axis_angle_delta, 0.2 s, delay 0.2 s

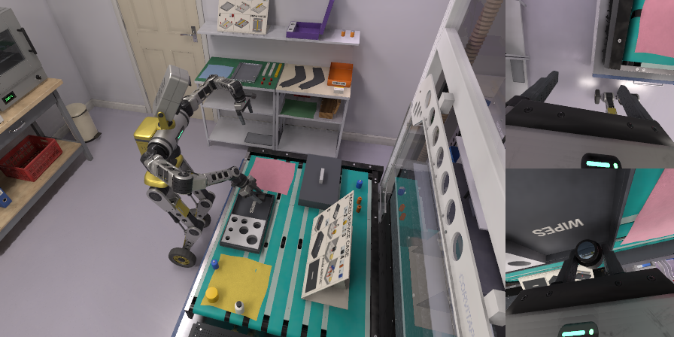R 586 -182 51, 67 -1 -74, 4 100 2, 44. L 405 320 181, 26 1 -97, -16 -99 -5, 110. Base. Camera 826 -1231 1370, -18 68 -71, 98 21 -4

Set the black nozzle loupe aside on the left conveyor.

right position: 0.9 -0.9 4.2; rotation: 0.74 -0.01 -0.67 24.2; gripper: 3.6
left position: -0.1 0.0 0.0
base: 0.0 0.0 0.0
